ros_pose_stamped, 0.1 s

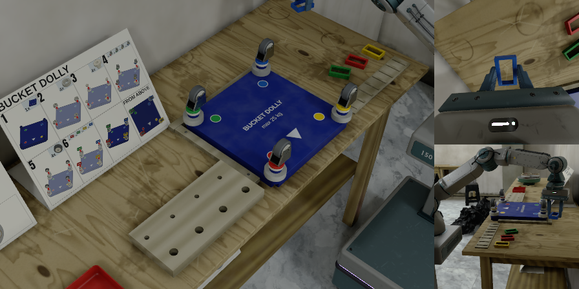R 16 -642 132, 0 0 -100, 29 96 0, 40. Base. Camera 1440 255 1200, -52 -46 -72, -67 74 1
pose: {position: {x: 0.0158, y: -0.6418, z: 0.1324}, orientation: {x: -0.147, y: -0.989, z: 0.002, w: 0.001}}
gripper: {position: 0.0400}
base: {forward: 0.0000, left: 0.0000, turn_left: 0.000}

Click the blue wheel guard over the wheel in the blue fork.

pose: {position: {x: 0.0722, y: -0.6315, z: 0.1543}, orientation: {x: -0.117, y: -0.993, z: -0.002, w: -0.002}}
gripper: {position: 0.0264}
